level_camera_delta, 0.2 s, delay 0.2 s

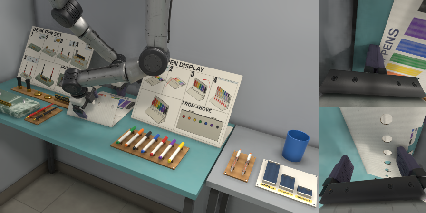R -257 611 1145, 20 84 51, 31 -55 78, 94. L -147 675 1417, 7 98 16, -37 17 -91, 0. Base. Camera 689, 3 46 89, 100 -7 0

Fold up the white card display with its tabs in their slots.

R513529530500500500500 L500502499500500500500
